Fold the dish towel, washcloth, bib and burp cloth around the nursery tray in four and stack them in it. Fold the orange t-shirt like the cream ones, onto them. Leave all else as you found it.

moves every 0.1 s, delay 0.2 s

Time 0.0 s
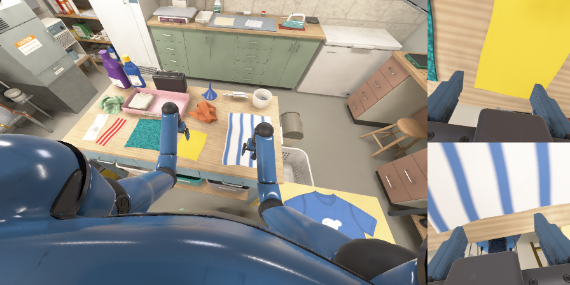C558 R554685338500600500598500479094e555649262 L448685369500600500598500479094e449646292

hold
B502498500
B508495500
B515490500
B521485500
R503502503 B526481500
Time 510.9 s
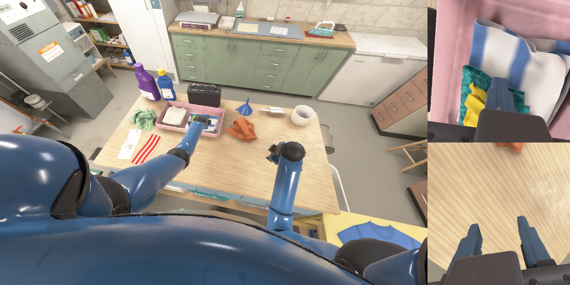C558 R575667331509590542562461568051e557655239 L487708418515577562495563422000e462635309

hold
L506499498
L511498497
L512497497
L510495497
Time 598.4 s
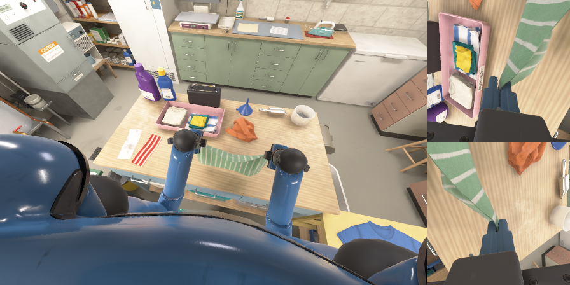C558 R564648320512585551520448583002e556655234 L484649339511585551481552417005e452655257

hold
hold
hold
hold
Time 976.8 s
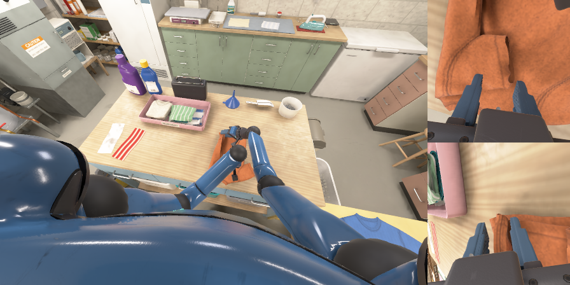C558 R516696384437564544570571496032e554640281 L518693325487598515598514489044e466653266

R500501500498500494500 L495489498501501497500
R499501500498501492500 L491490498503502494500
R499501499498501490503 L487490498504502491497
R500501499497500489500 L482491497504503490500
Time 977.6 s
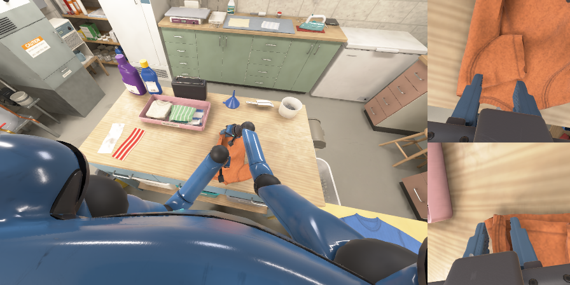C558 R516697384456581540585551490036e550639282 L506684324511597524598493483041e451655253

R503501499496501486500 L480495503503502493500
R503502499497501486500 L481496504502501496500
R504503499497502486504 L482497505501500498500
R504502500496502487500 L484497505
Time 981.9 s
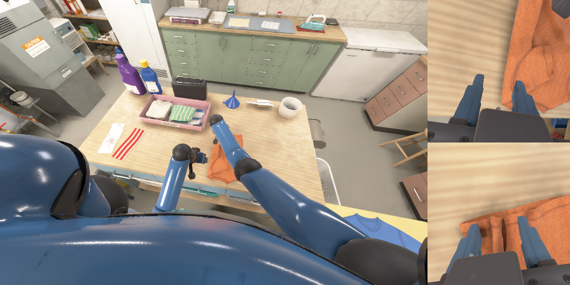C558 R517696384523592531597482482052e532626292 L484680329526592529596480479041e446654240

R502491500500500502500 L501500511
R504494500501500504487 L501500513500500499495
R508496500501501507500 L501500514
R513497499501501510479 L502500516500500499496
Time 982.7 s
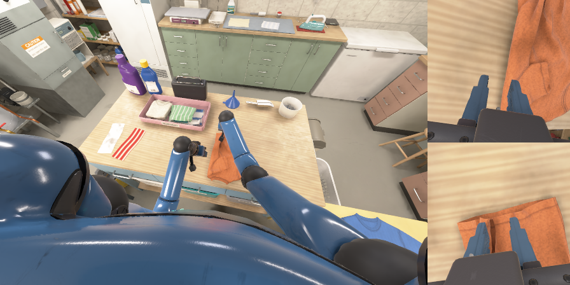C558 R524690383507594533598499481025e541634286 L485681340528592529595477480025e450655252

R519500498501501509500 L505501524
R516501499501500508495 L505501525500499499495
R514503499501500507500 L506502526499500498500
R513504499501500506497 L507503527499500498496
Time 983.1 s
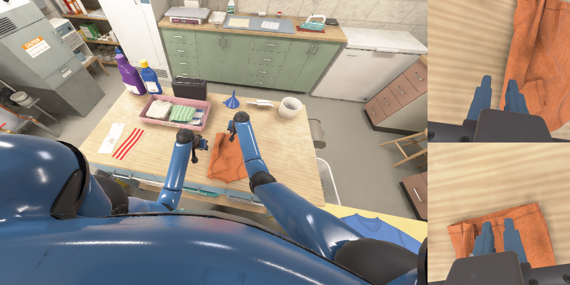C558 R533689383493593535597515480012e549638283 L487681351529591529595476480017e452655262

R512506500501500505500 L510504527499500499500
R510508500501500504500 L513506527499500499496
R509508499501500504500 L517508528499501499500
R508508499501500504492 L518509527499501499500
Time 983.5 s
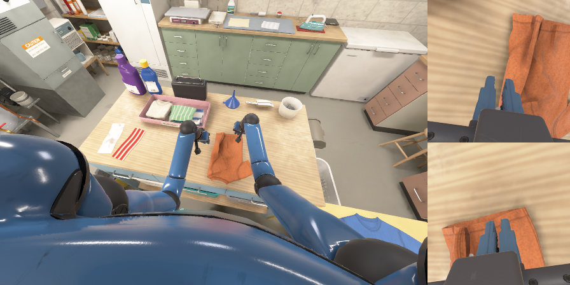C558 R539692382485592536595523480008e553639281 L491683363531591527594473480008e455652274

R507507499501500503500 L519510526499500499500
R505506500501500502500 L520510525499500499500
R503504500 L519509524499500499500
R501501500500500501500 L517509522499500499492
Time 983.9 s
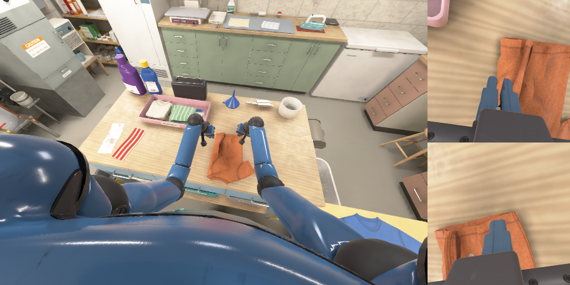C558 R542695382480590538594529480000e555640280 L500688375533591525594472480008e460648286

L516509519
L514507516
L508503509500500500500
R500499499
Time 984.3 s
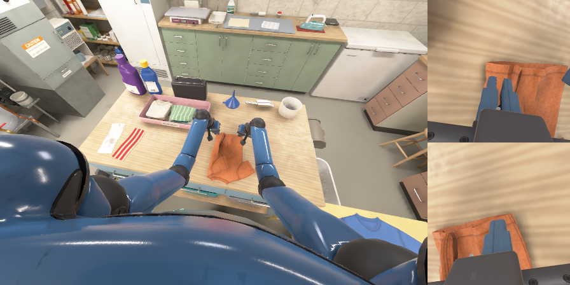C558 R542696382479590538593530481000e555640280 L507692385534591523593470480008e464643296

hold
hold
hold
hold
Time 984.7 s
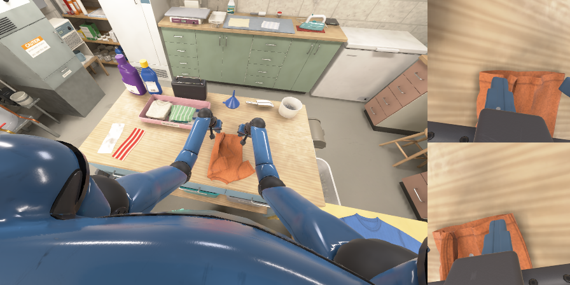C558 R542696382479590538593530481000e555640280 L509692386534591523593470480000e464643297

R500502500 L500504500
R500504500 L500507500
R499505500 L500509500
R499506500 L500510500
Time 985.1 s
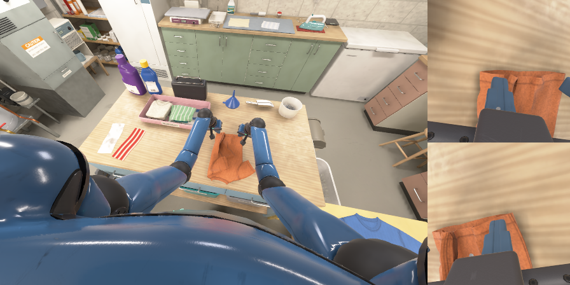C558 R542697382479590538593530480000e555640280 L508694386534591523593470480000e464643296

R500507500 L500510499
R500507500 L501510499
R500506500 L501510500
R500504499 L500507500
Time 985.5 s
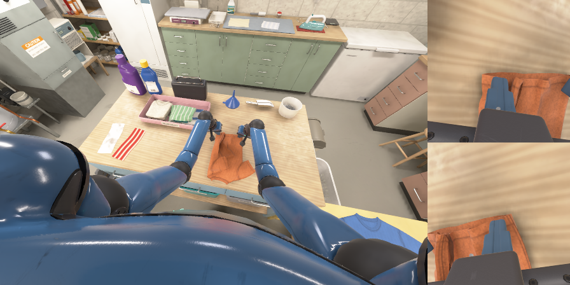C558 R542700382479590538593530480000e555640280 L509699386534591523593470480000e464643296

R501502499 L500503500
R503502499
R504502498 L500502500
R505502498 L501502500
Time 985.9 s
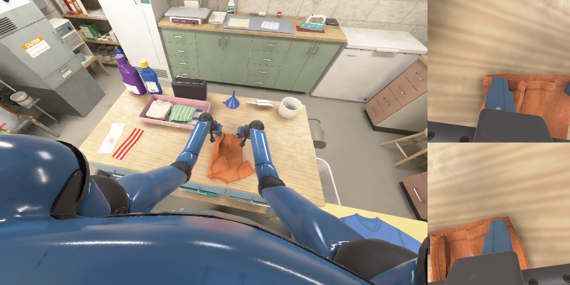C558 R543701382479590538593530481000e555640281 L509701387534591523593470480000e464642297

R506502498
R507502497
R508502497 L501502499
R508502497
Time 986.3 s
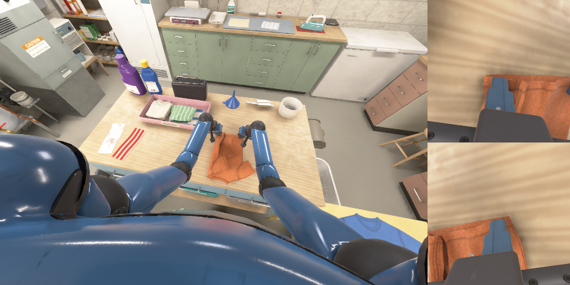C558 R544701382479590538593530481000e556641280 L509701386534591523593470480000e465642297

R508502497 L501502500
R507502497 L501502500
R507502498
R507502498 L501502499
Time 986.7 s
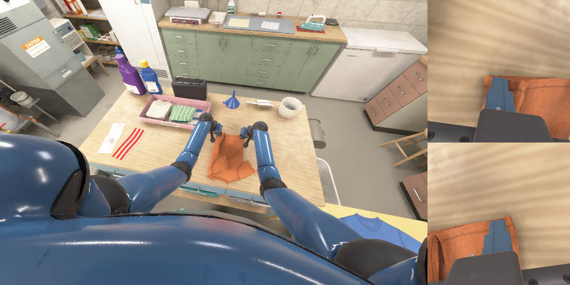C558 R548701381479590538593530481000e557641279 L509701386534591523593470480000e465642297

R506502498
R505502498 L501502500
hold
hold
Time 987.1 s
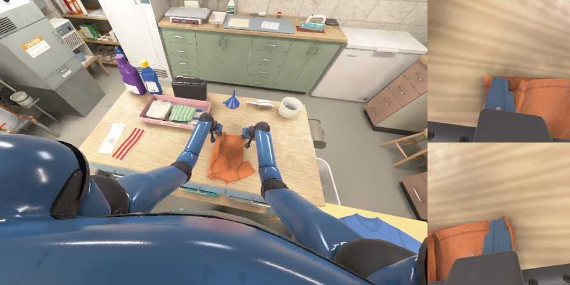C558 R549701380479590538593530481000e558641278 L510701386534591523593470480000e465642297

hold
hold
R501498499 L499497500
R502494499 L498493500
R502490499 L497489501
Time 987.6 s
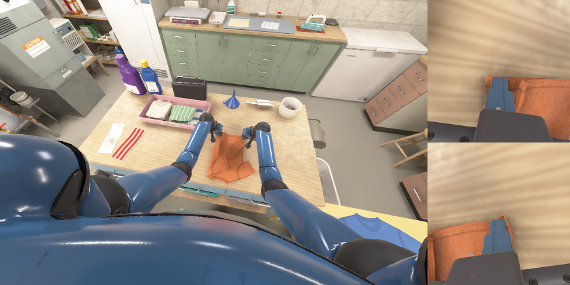C558 R550700380479590538593530481000e558642278 L509700386534591523593470480000e465642297

R501488498 L497488500
R500488497 L498487500
R501489496499500499510 L499488500500500500510
R503490493498497498508 L500488500500500500506
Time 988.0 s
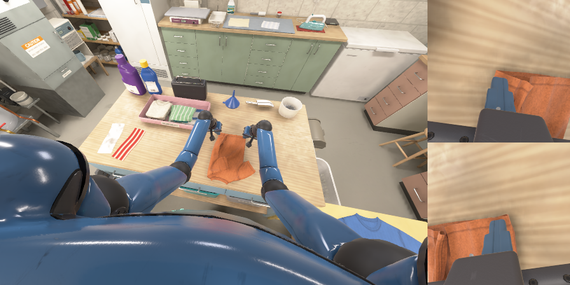C558 R550696379479590538593530481000e558642277 L508695386534591523593470480000e464643296

R504490488497495497511 L502489500500500501508
R506490480497495496500 L506489500501501502500
R507490473497494495512 L509489499501501503500
R508491467496494495500 L513489497501501503500
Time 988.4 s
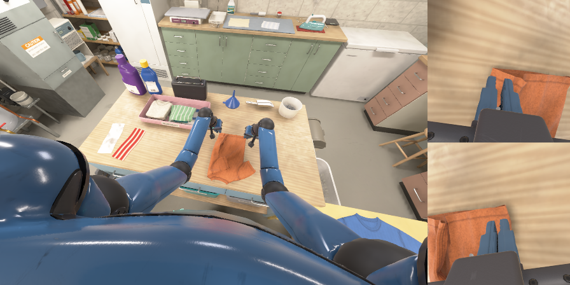C558 R552691373481592533596525485011e558644274 L509690386533592524594472480008e465642296

R508491464496494496506 L517490496502501503508
R507493464496493496500 L518493497502500503500
R506496466496493495503 L520495497501501503504
R504499469496494495500 L520497497501501503500
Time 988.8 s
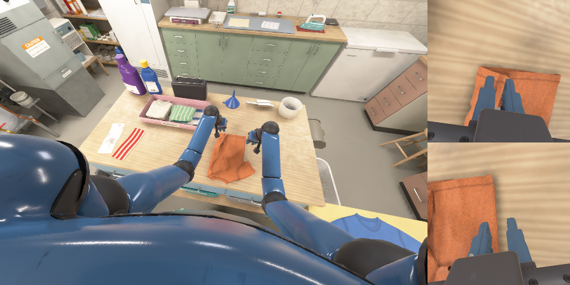C558 R555687358485595527598517494024e558648265 L516686385528592525595477478014e469641297

R502500472496495496503 L519499497502501504503
R501500474496495497500 L519500496502501504500
R501501475497495497503 L520500495502501504504
R501501477497495496500 L520500495503501504500
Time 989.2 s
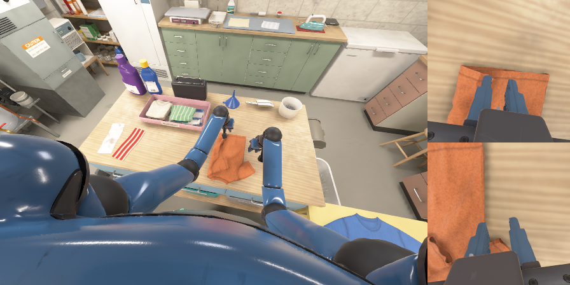C558 R557687345489597520599511501030e557651256 L525686384523593527596483476021e474639297

R501501477497495496500 L521501495503501504503
R500502478497496497500 L521502495502501504500
R499502480497496497504 L521502496502501504503
R499502482498496497500 L521502496501501504500
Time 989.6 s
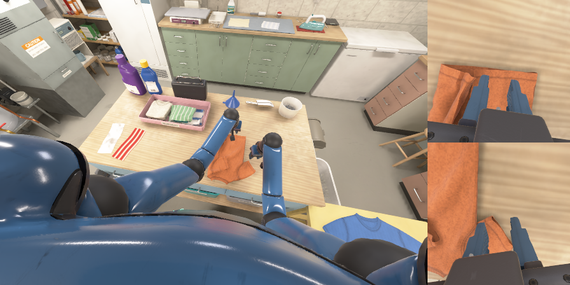C558 R557687335493599516600506508033e557653249 L534686382518594530596490474028e480637298

R499502483498496498500 L520503495501501504500
R499502485498497498500 L519503495502501503500
R499502486498497498503 L518504495502501502504
R499503487498497498500 L516503496501501502500
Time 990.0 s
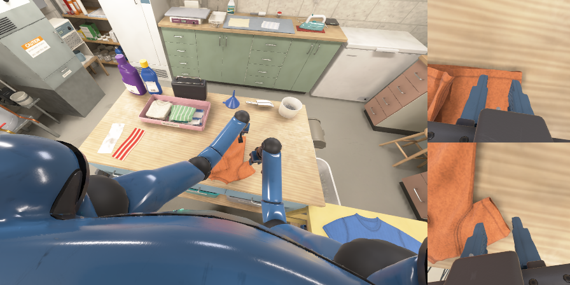C558 R557688326496599512599502514040e556654244 L544688380512594533596497472035e486634298

R499502490498498498500 L513503497501501502500
R499501494 L508501498
hold
L500500500
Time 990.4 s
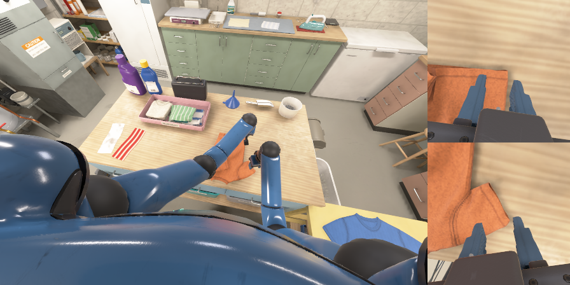C558 R556689323498600510599500517040e556654241 L549689378511594534596499471035e490632299

hold
R500501500
R500503500 L500503500
R501506500 L501506501
R502509500 L501507501
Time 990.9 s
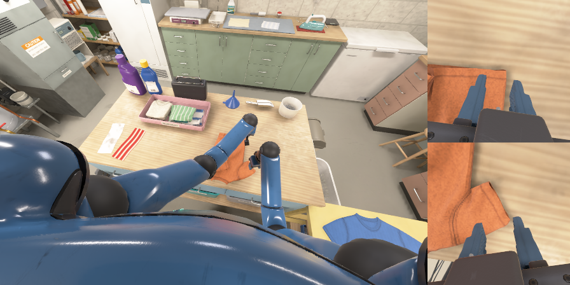C558 R556690323498600510599500517040e556654241 L549690378511594533596499471035e490631299

R502510500 L501508501
R501510500 L502509501
R501511499 L502510500
R501511499 L501510500
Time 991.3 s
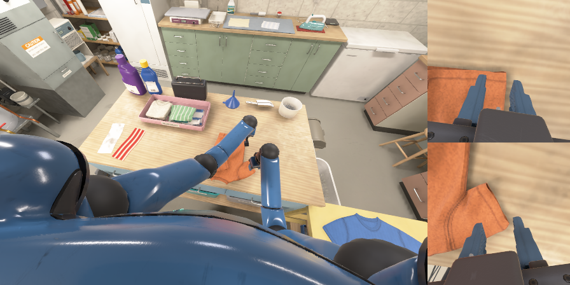C558 R557695323498600510599500517040e556655240 L550694379511594533596499471035e491630299

R501510499 L500509500
R500509500 L500509500
R500508500 L500509500
R500508500 L500507500
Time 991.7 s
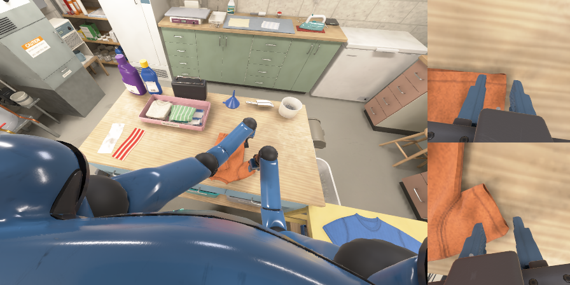C558 R557699323498600510599500517040e556655239 L550698379511594533596499471035e492629300

R500507500 L500506500
R500505499 L500505500
R500504499 L500504500
hold
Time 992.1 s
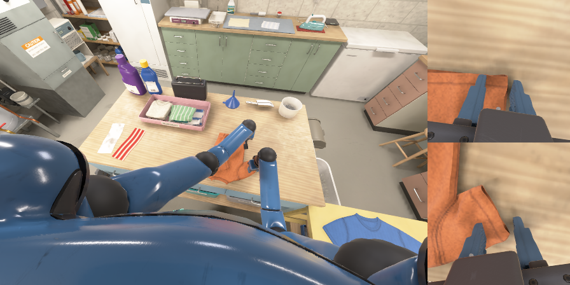C558 R557702323498600510599500517040e556655238 L550701379511594534596499472035e492628301

hold
R500503500 L500503500
R500503500500499500494 L500503500500500500495
hold
hold
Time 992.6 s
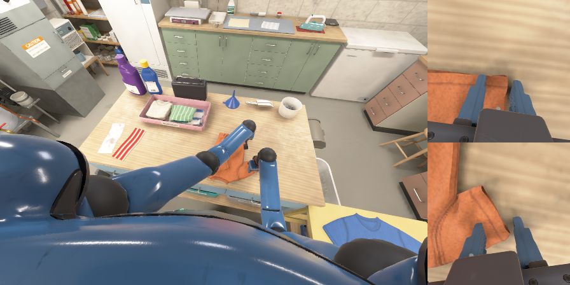C558 R558702323498599510599500517040e556655238 L551701380511593534596499472035e493628301

hold
R501503500500500499494 L500503500499500500494
R499503500 L499503500
R498503500500500499493 L498503500500500500495
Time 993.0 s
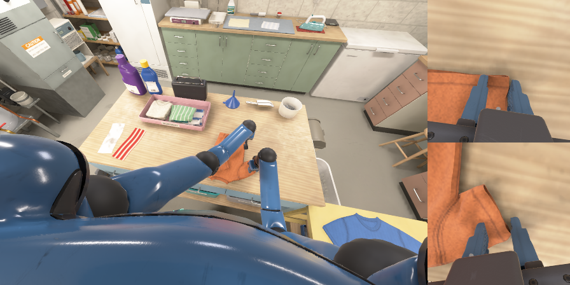C558 R557702323498599510598501517028e556655238 L551701380511593534596500472025e493628302

R497503500 L497503500
R497503499500500500494 L496503501499500500494
R497503499 L496503501
R497503500499500500495 L497503501500500500496
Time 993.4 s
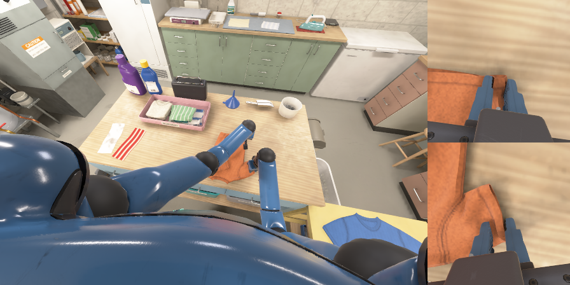C558 R556702323498599510598500517016e556655238 L550701380510593534596500472014e492629301

R496503499 L496503501
R497503499500500500495 L496503501500500500495
R497503499500500500495 L496503500
R497503500 L496503500
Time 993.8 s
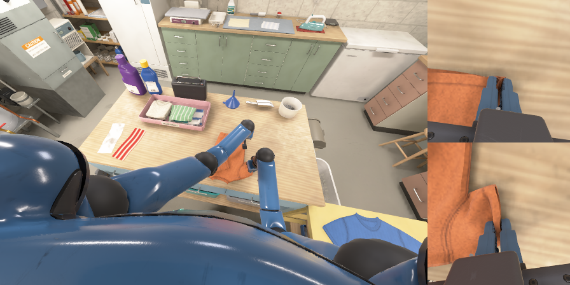C558 R555702323498599510598500517004e556655238 L548701380511593534596499472004e491630301

R496503500 L496503500
R496503499 L496503500
R497503499500500500490
L498503500499500501500
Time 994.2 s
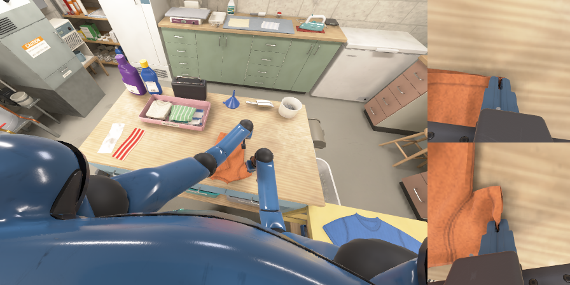C558 R553702323498599510599500517004e555655238 L547701381511593534596499472004e490631301

R499503500
hold
hold
R499499500501501501500 L499500500499500498500
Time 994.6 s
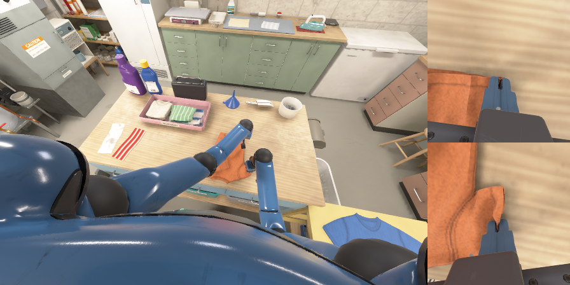C558 R553702322498599510598500517004e555655238 L547701381510594534596500472004e490630301

R498495500502501503500 L498497500499500497500
R496491501502501504500 L498495500499500496500
R495488500502502504500 L499493500499500495500
R495487500503502504500 L498494500499500495500
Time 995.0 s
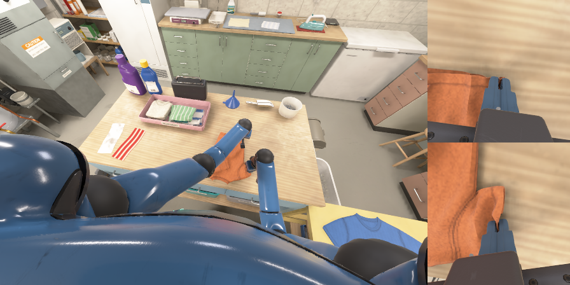C558 R552699322494599512599504516004e555655236 L546699380515593532596494472004e488632299

R495487500503502504500 L498494500499500494500
R494487501503503504500 L498494500498500494500
R492487502503503503500 L498495501498500494500
R489486502503504502500 L498496501498500493500
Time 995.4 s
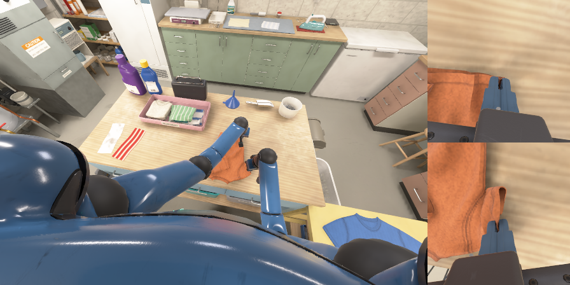C558 R550694323489598517599509513004e555655235 L545697380522593531595486472004e485634299

R487485502503504501500 L497496501498500492500
R485485501504504501500 L496496501498500492500
R483486502504505502500 L496496500498500493500
R483489502503505501500 L496496500498500493500
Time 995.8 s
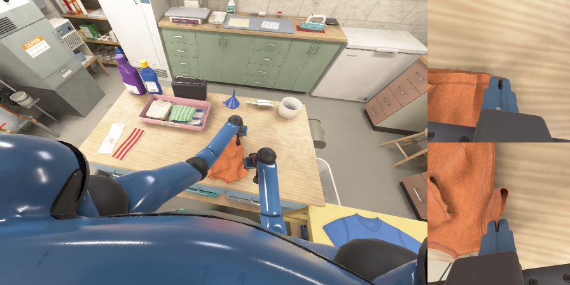C558 R544688323488597523599510507004e555655234 L544695381533590528593475473004e481637298

R483491502502505500500 L496497500498500492500
R481492502501505499500 L495497501498500492500
R480493502500506499500 L495496501497500492500
R480495503501506499500 L495498501497500492500
